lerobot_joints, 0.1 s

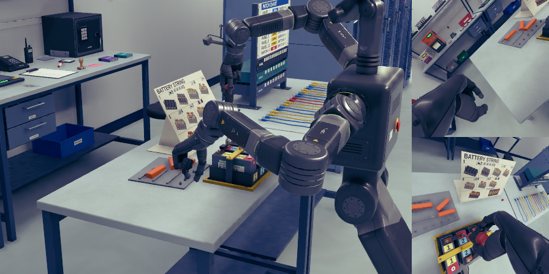R joints 132 26 -125 89 109 -83 102, 495 -161 309, -19 25 -95, 59 -74 -31, 26, tips 14 27 124, 24 67 125, 6 68 125, -10 42 56, -22 42 51. L joints 134 96 -127 128 76 -65 26, 366 371 201, 0 0 -100, -99 17 0, 6, tips 16 -32 124, 16 -62 126, 6 -43 74, -10 -40 66, -22 -39 59. Torso joints 374. Base. Camera -307 1658 792, 42 -85 -31, -90 -44 0
{"right_j1.pos": 132.1, "right_j2.pos": 26.0, "right_j3.pos": -125.1, "right_j4.pos": 88.9, "right_j5.pos": 108.8, "right_j6.pos": -82.8, "right_j7.pos": 102.1, "right_grip.pos": 27, "right_thumb_x.pos": 14.1, "right_thumb_y.pos": 26.7, "right_thumb_z.pos": 124.2, "right_index_x.pos": 23.9, "right_index_y.pos": 67.2, "right_index_z.pos": 125.3, "right_middle_x.pos": 5.7, "right_middle_y.pos": 68.0, "right_middle_z.pos": 124.8, "right_ring_x.pos": -10.5, "right_ring_y.pos": 42.5, "right_ring_z.pos": 56.1, "right_little_x.pos": -21.9, "right_little_y.pos": 41.7, "right_little_z.pos": 51.1, "left_j1.pos": 134.3, "left_j2.pos": 96.3, "left_j3.pos": -126.8, "left_j4.pos": 128.1, "left_j5.pos": 75.6, "left_j6.pos": -64.7, "left_j7.pos": 26.2, "left_grip.pos": 6, "left_thumb_x.pos": 15.5, "left_thumb_y.pos": -31.9, "left_thumb_z.pos": 124.0, "left_index_x.pos": 15.9, "left_index_y.pos": -62.5, "left_index_z.pos": 125.7, "left_middle_x.pos": 6.2, "left_middle_y.pos": -43.3, "left_middle_z.pos": 73.9, "left_ring_x.pos": -9.8, "left_ring_y.pos": -40.4, "left_ring_z.pos": 65.6, "left_little_x.pos": -21.6, "left_little_y.pos": -39.3, "left_little_z.pos": 59.5, "t1.pos": 373.8, "forward.pos": 0.0, "left.pos": 0.0, "turn_left.pos": 0.0}

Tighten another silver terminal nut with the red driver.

{"right_j1.pos": 130.7, "right_j2.pos": 22.3, "right_j3.pos": -125.5, "right_j4.pos": 84.0, "right_j5.pos": 114.5, "right_j6.pos": -91.2, "right_j7.pos": 128.0, "right_grip.pos": 12, "right_thumb_x.pos": 16.5, "right_thumb_y.pos": 39.3, "right_thumb_z.pos": 121.0, "right_index_x.pos": 22.9, "right_index_y.pos": 61.0, "right_index_z.pos": 123.9, "right_middle_x.pos": 5.5, "right_middle_y.pos": 61.7, "right_middle_z.pos": 122.8, "right_ring_x.pos": -10.2, "right_ring_y.pos": 42.4, "right_ring_z.pos": 56.2, "right_little_x.pos": -21.2, "right_little_y.pos": 40.9, "right_little_z.pos": 51.7, "left_j1.pos": 134.3, "left_j2.pos": 96.4, "left_j3.pos": -126.8, "left_j4.pos": 128.1, "left_j5.pos": 75.5, "left_j6.pos": -64.7, "left_j7.pos": 26.2, "left_grip.pos": 6, "left_thumb_x.pos": 15.4, "left_thumb_y.pos": -31.7, "left_thumb_z.pos": 124.0, "left_index_x.pos": 15.8, "left_index_y.pos": -62.4, "left_index_z.pos": 125.7, "left_middle_x.pos": 6.1, "left_middle_y.pos": -43.3, "left_middle_z.pos": 74.0, "left_ring_x.pos": -9.8, "left_ring_y.pos": -40.4, "left_ring_z.pos": 65.6, "left_little_x.pos": -21.1, "left_little_y.pos": -39.4, "left_little_z.pos": 58.8, "t1.pos": 374.0, "forward.pos": 0.1, "left.pos": 0.1, "turn_left.pos": 0.0}
